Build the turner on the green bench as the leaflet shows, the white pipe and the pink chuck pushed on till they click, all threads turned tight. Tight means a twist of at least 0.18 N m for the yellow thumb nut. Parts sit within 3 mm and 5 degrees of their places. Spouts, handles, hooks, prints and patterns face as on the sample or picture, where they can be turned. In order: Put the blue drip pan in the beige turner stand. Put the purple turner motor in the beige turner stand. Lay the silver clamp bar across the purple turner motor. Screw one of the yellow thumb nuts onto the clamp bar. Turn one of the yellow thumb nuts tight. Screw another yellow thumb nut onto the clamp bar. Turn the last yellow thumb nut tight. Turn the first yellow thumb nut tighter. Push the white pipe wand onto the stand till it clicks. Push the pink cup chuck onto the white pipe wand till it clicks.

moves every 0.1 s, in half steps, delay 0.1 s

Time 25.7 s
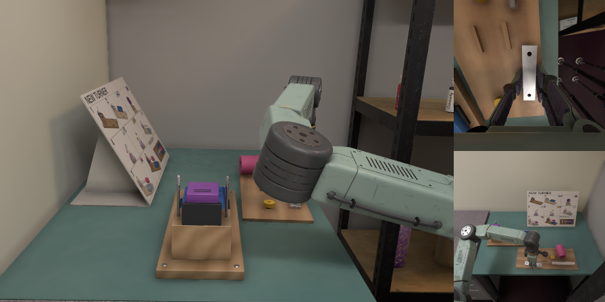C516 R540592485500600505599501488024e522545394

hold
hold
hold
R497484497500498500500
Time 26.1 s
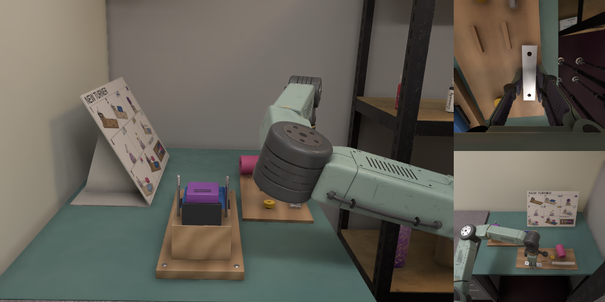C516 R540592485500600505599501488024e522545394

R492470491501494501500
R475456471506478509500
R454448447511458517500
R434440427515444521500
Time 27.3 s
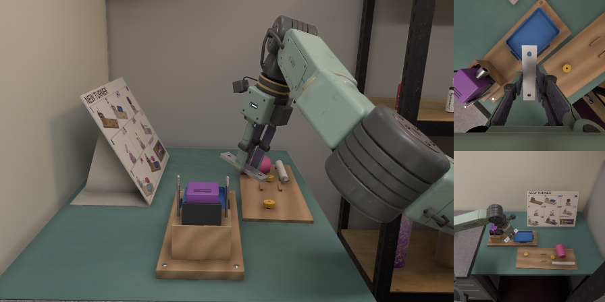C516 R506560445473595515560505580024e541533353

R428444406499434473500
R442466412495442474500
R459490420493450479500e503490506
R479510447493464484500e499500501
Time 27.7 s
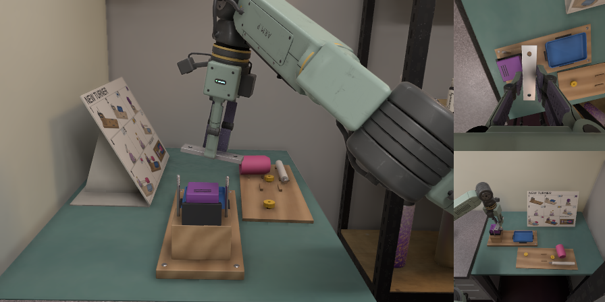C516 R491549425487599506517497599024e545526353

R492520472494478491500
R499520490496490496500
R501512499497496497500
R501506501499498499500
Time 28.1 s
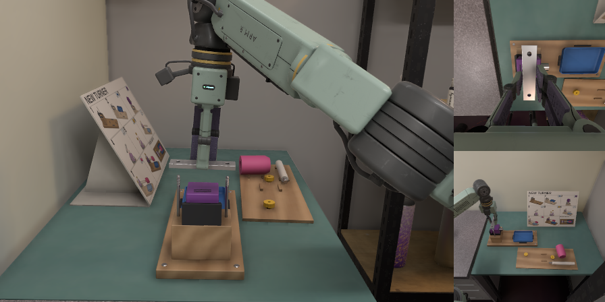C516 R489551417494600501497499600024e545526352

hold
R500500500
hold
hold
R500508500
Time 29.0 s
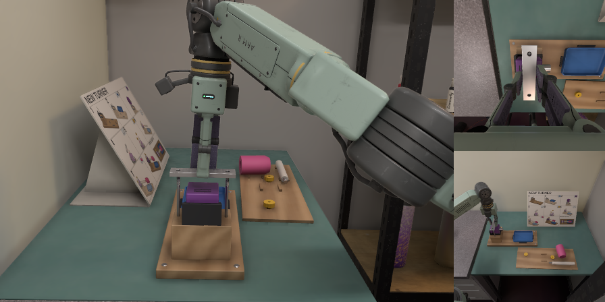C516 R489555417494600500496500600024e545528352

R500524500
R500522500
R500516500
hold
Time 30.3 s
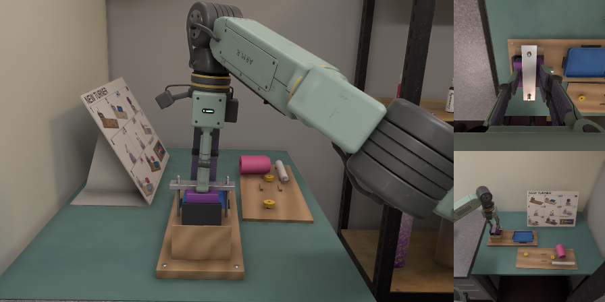C516 R489560417494600500497500600037e544530350

R501480501501500501500
R505470520503498506500
R514468551507494513500
R532482581511490517500
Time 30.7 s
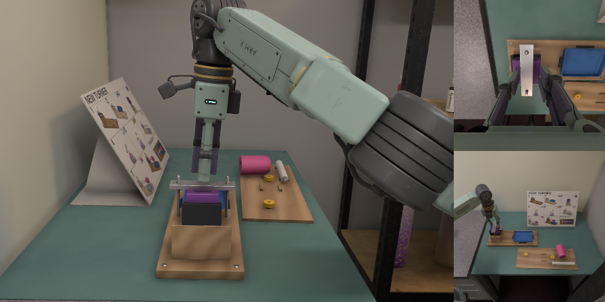C516 R489556420492600501495498600037e545528351

R551506598514490520500
R564526603513490516500e481514515
R571536604510488510500e466524531
R571540601507488501500e467508546
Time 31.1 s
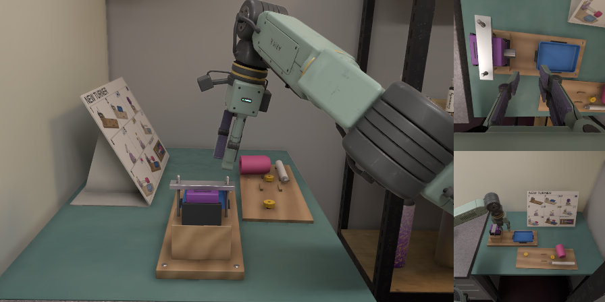C516 R499557438480598508489490599037e544526354

R574540601504488496500e461504566
R572544597499488487500e451518581
R568556593495488480500e452520591
R558566577493490476500
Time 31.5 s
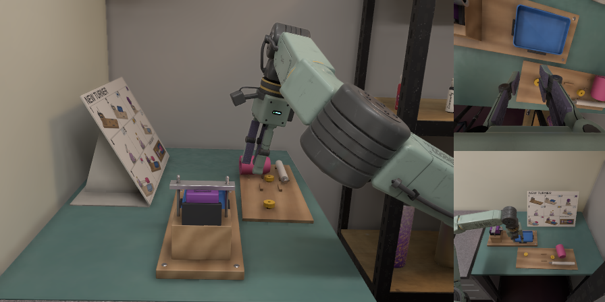C516 R516567462483598507479489597037e535529368

R543570556492492477500
R525564531493492482500
R510548513496494487500
R503528503499498493500
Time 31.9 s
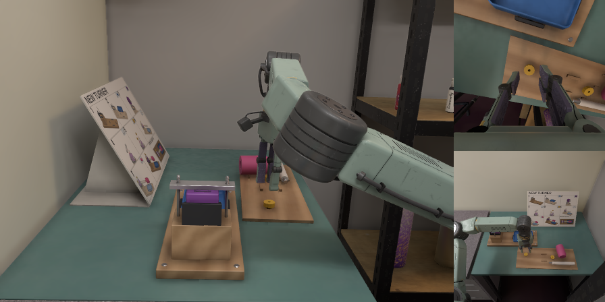C516 R523581472497600500472499596037e528533382

R500514500500500497500
R500506500500500497500
R500502500
hold
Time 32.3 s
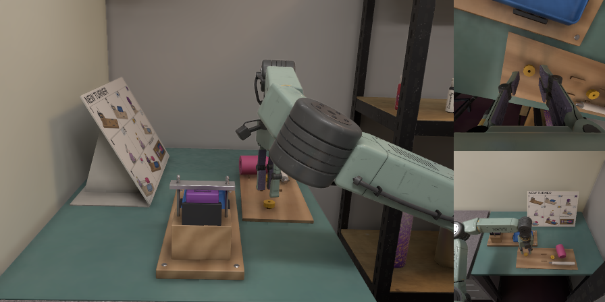C516 R524584472500600500471500596037e527535383

hold
R500516500
R500530500
R499534499
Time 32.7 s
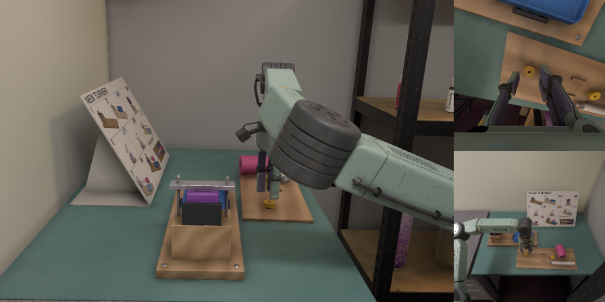C516 R524586472500600500471500596037e527536383

R500528500
R500516500
hold
hold
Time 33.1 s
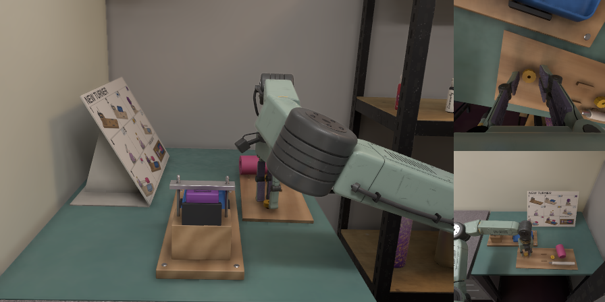C516 R524591472500600500471500596037e526538382

R500500500500500500474
hold
hold
hold
hold
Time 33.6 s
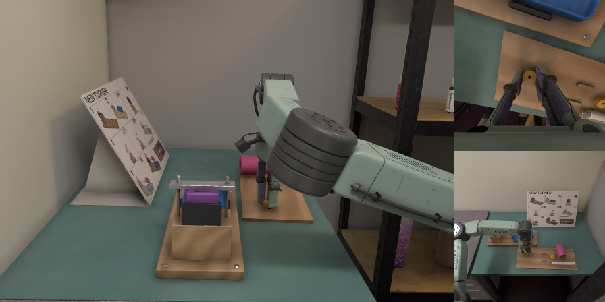C516 R524591472500600500471500596024e526538382

hold
hold
hold
hold
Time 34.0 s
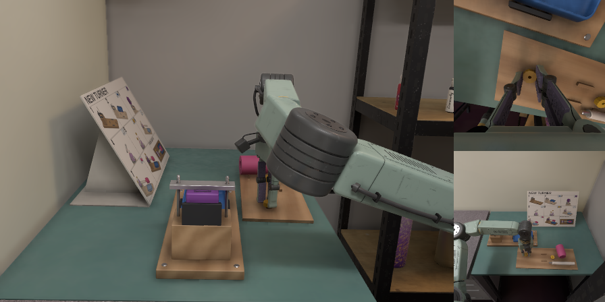C516 R524591472500600500471500596023e526538382

hold
R500486500
R499470499500494503500
R494446491506478509500e514470486
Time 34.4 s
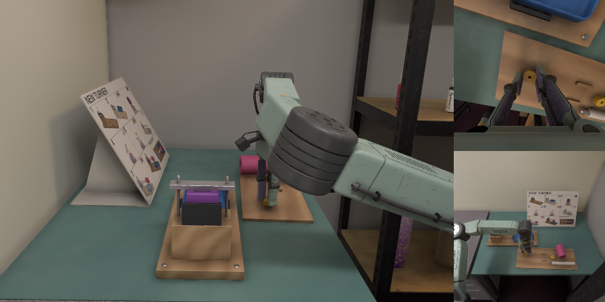C516 R524589472500600500471500596023e526538382

R490428481511460514500e522466465
R479416456515442516500e523480444
R467414432518430516500e533482423
R457426410518426510500e546480407
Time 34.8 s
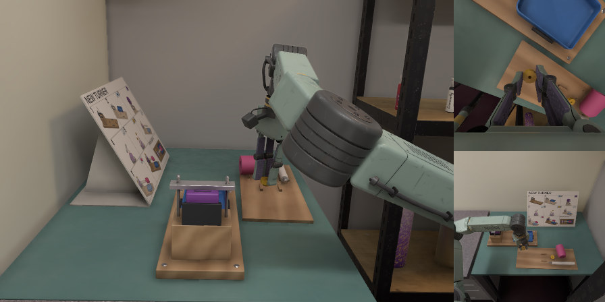C516 R520573466489599507442488580023e530532375

R452438399516424504500e555480407
R450448392513424496500
R449452390509426489500
R450454389504426482500
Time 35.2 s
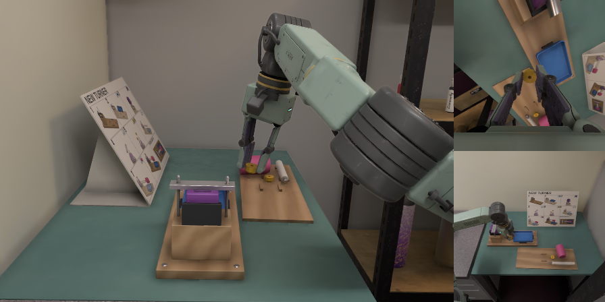C516 R511561444482598510409480536023e541528356

R452456393499428476500
R460468410495438477500e521478490
R468476430492452483500e511482500
R479486453493468487500
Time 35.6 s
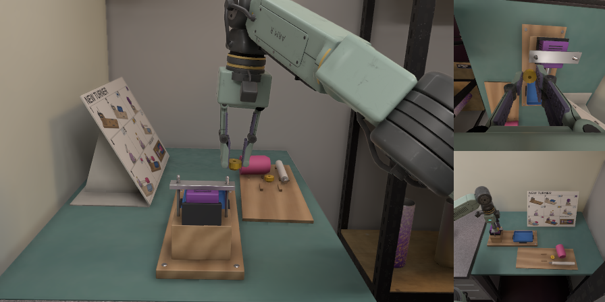C516 R502552423495600504401495488023e549524349

R488494470494480491500
R493502484496490496500
R496504493499496499500
R499504499500498500500
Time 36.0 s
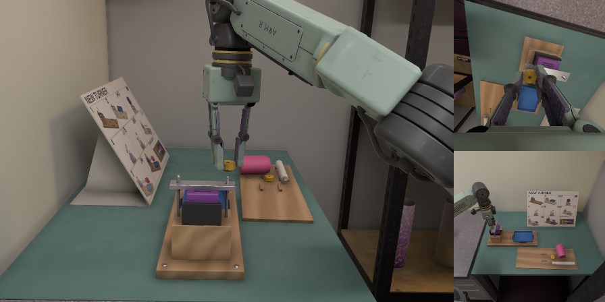C516 R499551417500600500403500475023e550522350

hold
hold
hold
R500504500
R503510500
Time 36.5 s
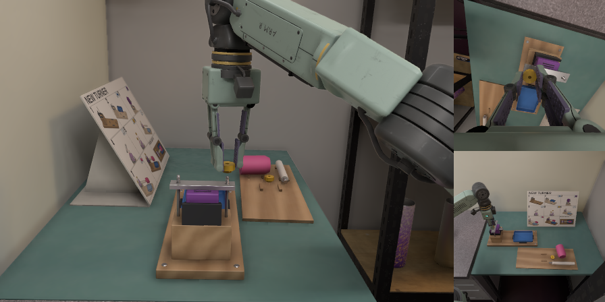C516 R499551417500600500403500474023e551522350

R503516500
R500516500
R497516500
R500516500
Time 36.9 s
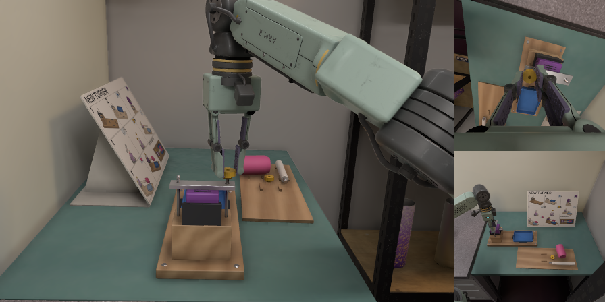C516 R499554417500600500403500474023e551523349

R500512500
R500506500
hold
hold
R500506500500550500500
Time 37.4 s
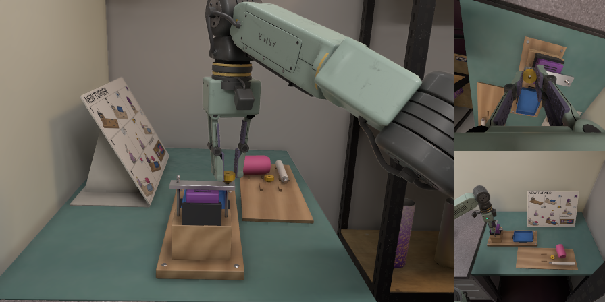C516 R499556417500600500403500474023e550523348

R500506500500600500500
R499506499500620500500e467552501
R499506499500624500500e482530501
R500506500500624500500e490516501
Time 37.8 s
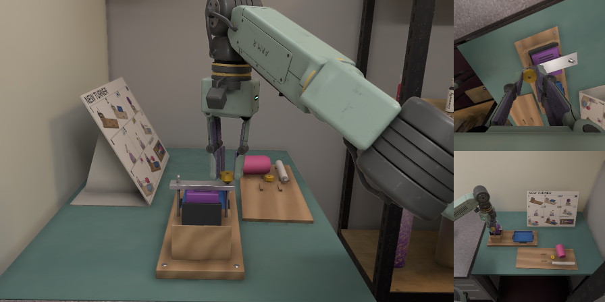C516 R499556417500600500408500540023e546530348

R500506500499622501500e497504500
R499506501499622501500e504494499
R499506501500626500500e500498500
R499506501500624500500e500500500
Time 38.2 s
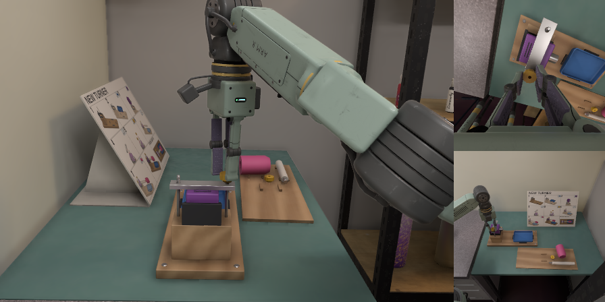C516 R499556417500600500474500596023e546530348

R499506501500624500500e497506500
R499506501500624500500e497504500
R499506501499622501500e499502499
R499506501500622500500e497506500
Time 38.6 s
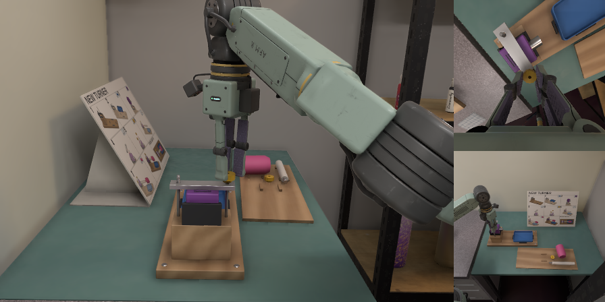C516 R499556417500600500559500581023e545531349

R501506501500622500500e501502499
R501506501499622501500e499506499
R501506501499622501500e499502499
R501506501500624500500e506494497
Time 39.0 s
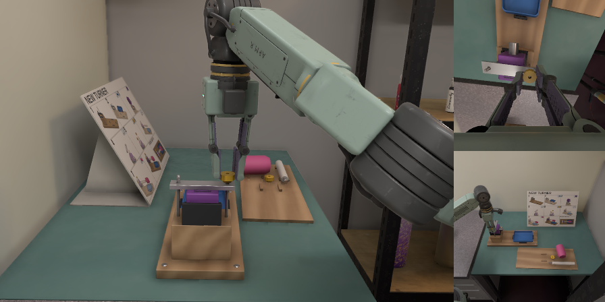C516 R499556417500600500599500516023e545531349

R501506501500624500500e503500497
R501506501500624500500e501502496
R501506501500626500500e499506496
R500506500500622500500e500504497
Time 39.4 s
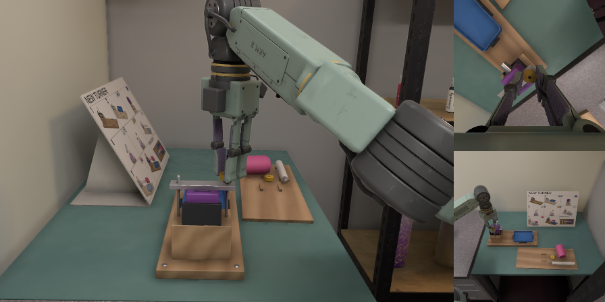C516 R499556418500600500567500425023e545530349

R500506500500624500500e501504496
R501506499500624500500e499508496
R501506499500624500500e501504496
R501506499500624500500e496512499
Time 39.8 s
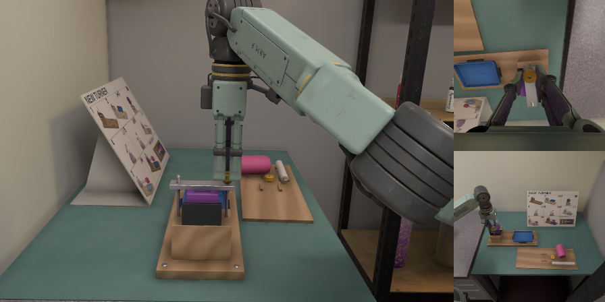C516 R499556418500600500483500401023e545531349

R500506500500612500500
R500506500500576500500
R500506500500530500500
hold
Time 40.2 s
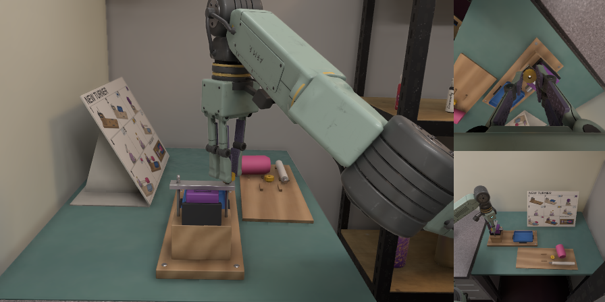C516 R499556417500600500428500430023e543534349

hold
R500506500500502500511
hold
R500506500500500500500
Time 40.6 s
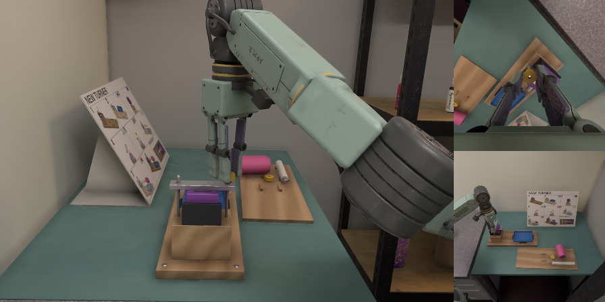C516 R499556417500600500426500433026e543535349

hold
R500500500500492500500
R500500500500450500500
R499500499500406500500e524462496
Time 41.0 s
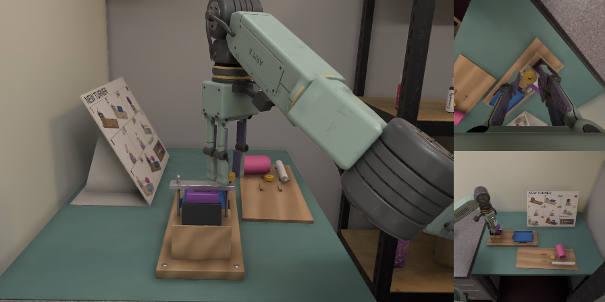C516 R499557417500600500428500431034e543535349

R499498499500386500500
R500498500500378500500
R500500500501380501500
R500500500501380501500e518472499
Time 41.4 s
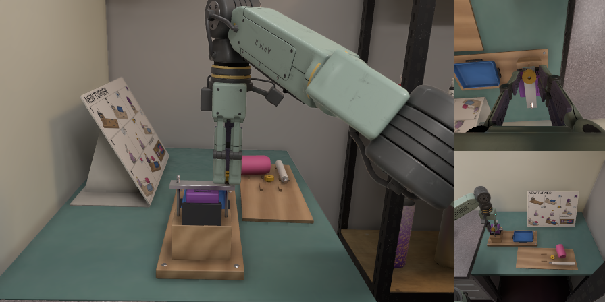C516 R499557417500600500508500400034e548527349

R500498500501382499500e506490500
R499500501501378499500e503496500
R500500500500378500500e500500500
R500498500500380500500e501500499
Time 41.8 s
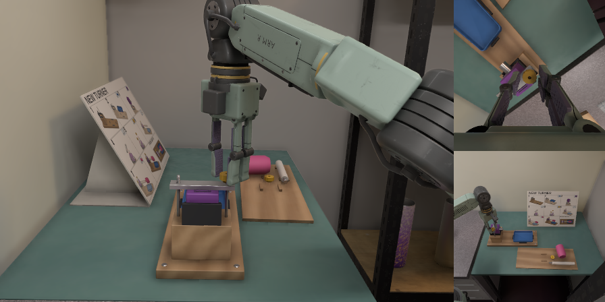C516 R499557417500600500582500443034e551523349

R500500500500382500500e501500499
R500500500500378500500e499504499
R500500500500378500500e503496500
R500500500500380500500e503496500
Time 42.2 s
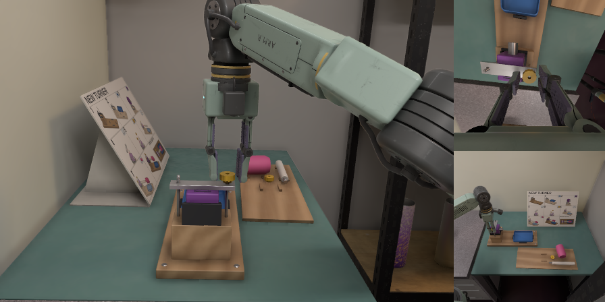C516 R499556417500600500597500526034e551523348

R500500500500378500500e500502500
R500500500500378500500e497504500
R500500500500380500500e500500500
R500498500500380500500e497504500
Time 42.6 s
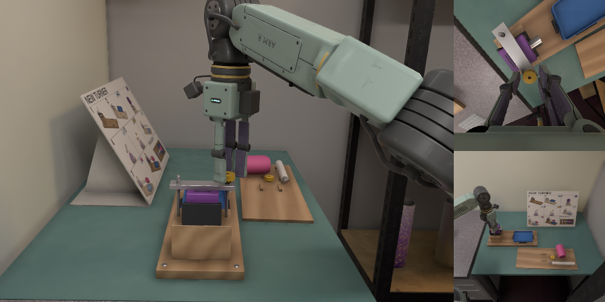C516 R499556417500600500540500592034e551523349

R500500500500382500500e503496500
R500500500500378500500e503496500
R500500500500378500500e497502500
R500500500500380500500e497504500
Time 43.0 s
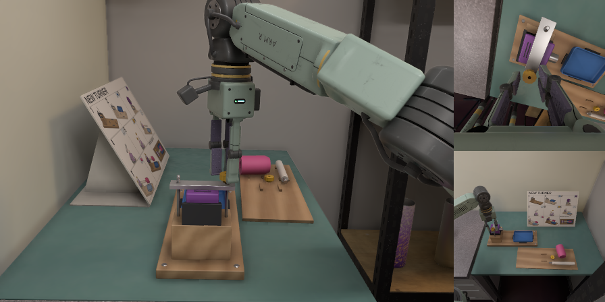C516 R499556417500600500455500590034e551522349

R500500500500378500500e500500500
R500498500500388500477e494508500
R500498500500430500500
Re494508500
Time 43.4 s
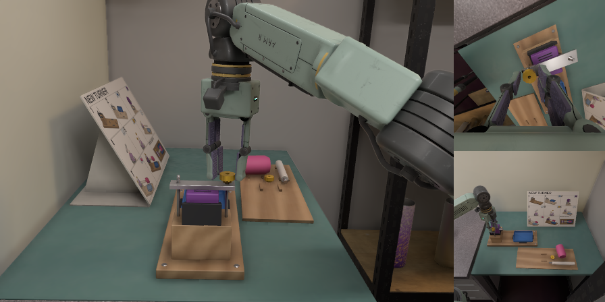C516 R499556417500600500404500528030e551523349

R500500500500496500500
hold
hold
hold
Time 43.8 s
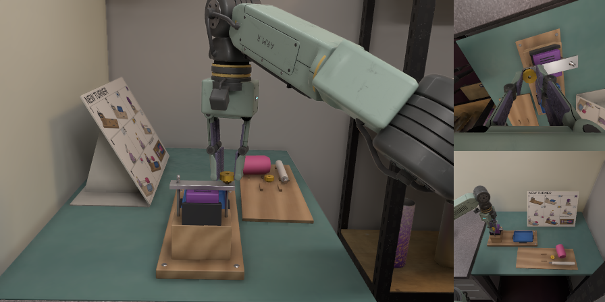C516 R499556417500600500403500523023e550524349

hold
hold
hold
R499500501500550500500
R499500501500600500500
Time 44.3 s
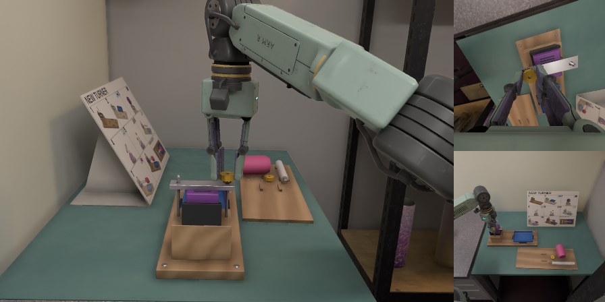C516 R499556417500600500403500523023e550524349

R499500501500620500500
R499500501500622500500e484524501
R499500501500624500500e492514500
R499500501500624500500e499504499
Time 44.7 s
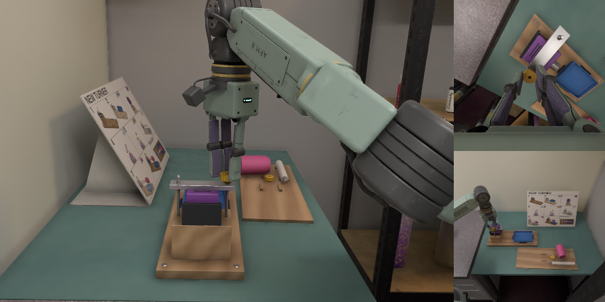C516 R499556417500600500447500585023e546530349

R500500503500620500500e504494499
R501500501500624500500e501500499
R501502501500624500500e503498500
R501502501500624500500e500502500
